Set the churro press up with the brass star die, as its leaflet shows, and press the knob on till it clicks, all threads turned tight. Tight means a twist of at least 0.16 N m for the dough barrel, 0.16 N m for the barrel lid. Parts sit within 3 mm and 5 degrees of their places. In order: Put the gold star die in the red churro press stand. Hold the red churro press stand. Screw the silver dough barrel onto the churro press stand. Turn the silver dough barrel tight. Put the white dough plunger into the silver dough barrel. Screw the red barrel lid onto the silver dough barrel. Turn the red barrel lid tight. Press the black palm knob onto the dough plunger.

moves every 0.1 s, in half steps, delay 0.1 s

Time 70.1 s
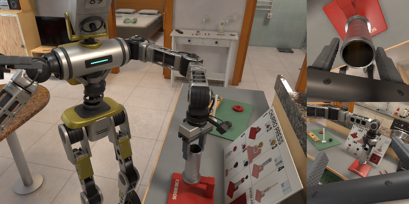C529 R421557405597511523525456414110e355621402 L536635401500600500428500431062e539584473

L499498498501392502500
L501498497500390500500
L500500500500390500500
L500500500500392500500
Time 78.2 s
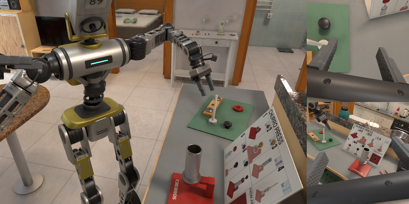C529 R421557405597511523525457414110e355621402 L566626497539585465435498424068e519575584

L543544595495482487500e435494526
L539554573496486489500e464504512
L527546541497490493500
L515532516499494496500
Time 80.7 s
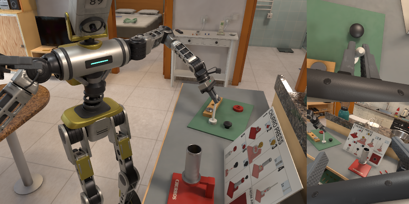C529 R421557405597511523525457414110e355621402 L584648516553578468448500414011e514579586

L480432450500510500500e502500499
L470426424500514500500
L465428406499516498500
L462438399500518500500
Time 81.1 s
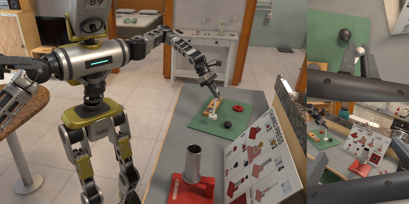C529 R421557405597511523525457414110e355621402 L581637509552578465444500417011e515578586

L460444393500520500500
L460446391500522500500
L459448389498522501500
L457450390498522501500
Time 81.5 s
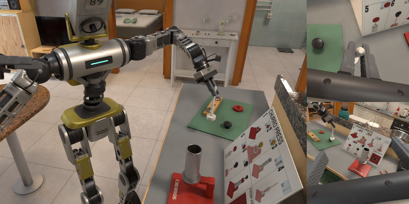C529 R421557405597511523525457414110e355621402 L571621483545578457431500428011e529578576

L457452390499524498500
L456454388499524498500
Re501500502 L456456388498522501500e559486398
L458456388498522501500
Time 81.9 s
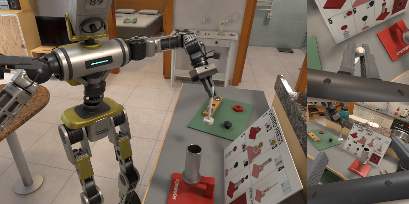C529 R421557405597511523525457414110e355621402 L562611459537578450419500441011e545579557

L456456388500524500500
L454458389500524500500
L456458388497522499500
L456460388497520499500
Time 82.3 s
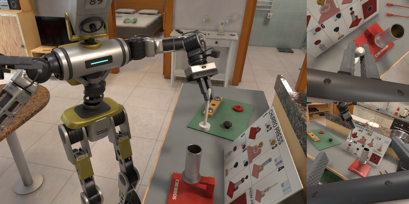C529 R421557405597511523525457414110e355621402 L552601434527578444410500456011e554574533

L456462388500518500500e498472391
L457466390500516500500e488472393
L460476398497514499500e481478402
L469490422497510499500e482490427
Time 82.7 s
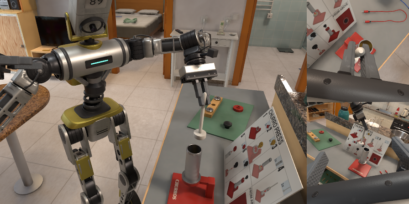C529 R421557405597511523525457414110e355621402 L542593409519579441405500469011e553569507

L483506457
L496512484498502501500
L501508497
hold
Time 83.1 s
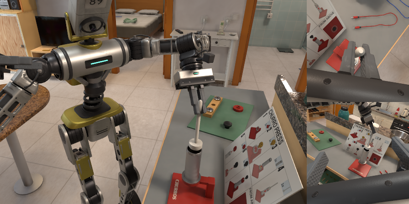C529 R421557405597511523525457414110e355621402 L537593398516578439403500474011e551568497

hold
L497508503
L495516504500502500500
L496522501
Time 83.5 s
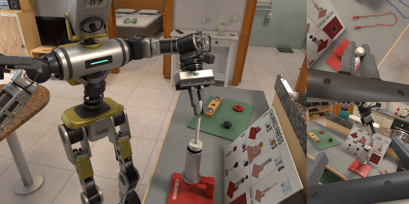C529 R421557405597511523525457414110e355621402 L537594398516578439403500474011e551569497

L498528501
L500548500
L500568500
L500580500
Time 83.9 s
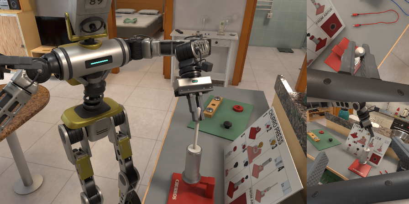C529 R421557405597511523525457414110e355621402 L536601398516578439403500475011e552572498

L500584500
L500576500
L500560500
L500542500
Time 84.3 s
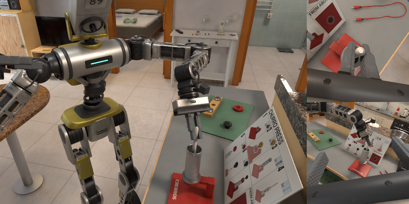C529 R421557405597511523525457414110e355621402 L536619398516578439403500475011e552581499

L500526500
hold
L500502500
hold
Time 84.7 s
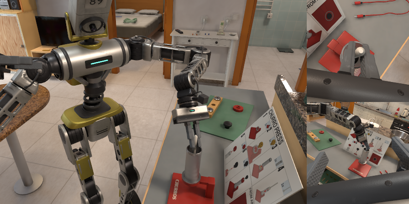C529 R421557405597511523525457414110e355621402 L536625398516578439403500475011e552584499

hold
L500502500502500499540
L500502500502500499540
L500500500500500500540
L500498500500500500537
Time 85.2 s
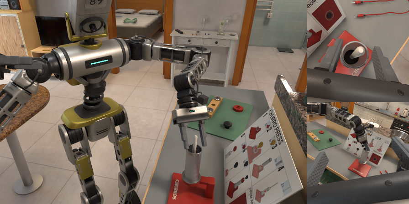C529 R421557405597511523525457414110e355621402 L536626398516578440403500475051e552584499

hold
hold
L500488504
L498468511
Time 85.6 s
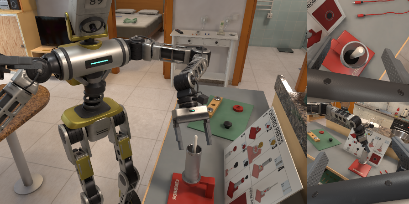C529 R421557405597511523525457414110e355621402 L536625398516578440403500475088e552584499

L505458530498496501500
L518464557498490501500e514478552
L537482582499484498500
L551506598497478499500
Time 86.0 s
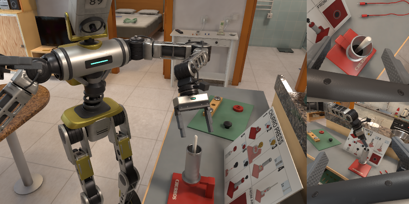C529 R421557405597511523525457414110e355621402 L539617408519577440405500470088e554580506

L559524606497472499500
L561532607497468499500
L562534604497466499500
L562534604497466499500
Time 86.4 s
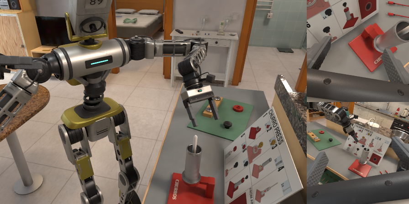C529 R421557405597511523525457414110e355621402 L552623431533576444414500450088e555581528

L563536606499464498500
L564536608499462496500
L563536606499460496500
L563536606497460497500
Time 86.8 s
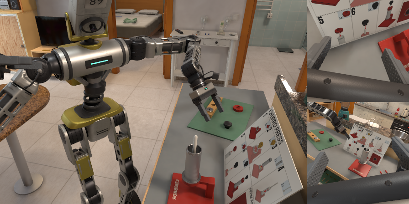C529 R421557405597511523525457414110e355621402 L565629451547574452428500430088e549583549

L563538606497458497500
L562538609499458496500
L562538609500458496500
L562538609500458496500
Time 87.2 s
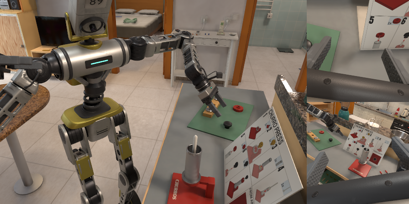C529 R421557405597511523525457414110e355621402 L581639478563572470457500410088e541581563

L559538608499460496500
L559538608499460496500
Re500500500 L560540610500460496500e485500517
L559540608500462496500
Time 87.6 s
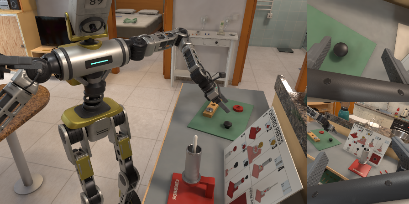C529 R421557405597511523525457414110e355621402 L594647502571570491487500401088e536578569

L559538606500462496500
L558540609500464496500
L559542606500466496500
L558544604501468497500
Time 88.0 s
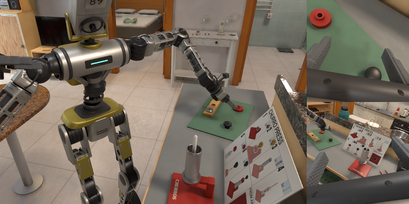C529 R421557405597511523525457414110e355621402 L608656526573567511516500401088e535578570

L556544598501472497500
L552542589501476497500
L541536568502482499500
L526526539502490499500
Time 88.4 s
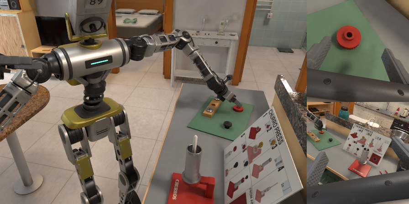C529 R421557405597511523525457414110e355621402 L620666547571565527535500406088e539581566

L513516516
L504506505500498500500
hold
hold
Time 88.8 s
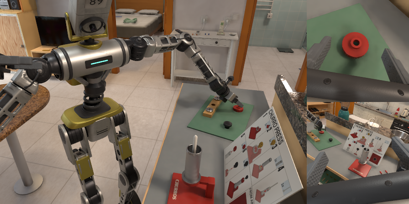C529 R421557405597511523525457414110e355621402 L623669551570565530539500408088e541583564

hold
hold
L510520503
L522538506499502498500
L526544511
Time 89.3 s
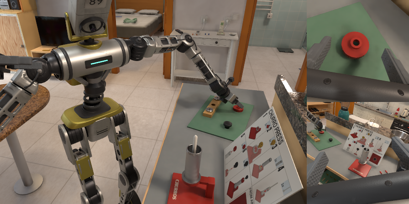C529 R421557405597511523525457414110e355621402 L624672551570565529539500408088e542584562

L524542512500500500500
L518532508
L512520504
L505508502
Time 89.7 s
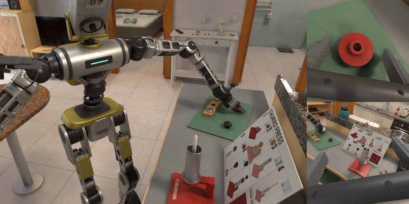C529 R421557405597511523525457414110e355621402 L629680553570565529538500408088e545590555

L501502502
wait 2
L500500500500500500460
L500500500500500500460
L500500500500500500460
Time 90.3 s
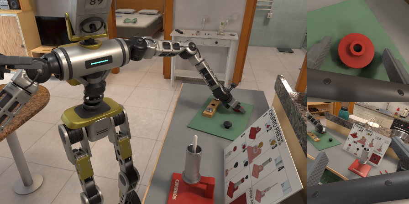C529 R421557405597511523525457414110e355621402 L629680553570565529538500408088e546591554

L499500498500500500460
L499496498500500500490
L499480498500502500490
L497462493500504500490
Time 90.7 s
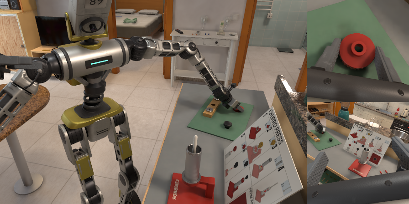C529 R421557405597511523525457414110e355621402 L629680553570565529538500408057e546591554

L483444468500510500500
L468432440500518500500
L456432421500524500500
L450440410500528500500
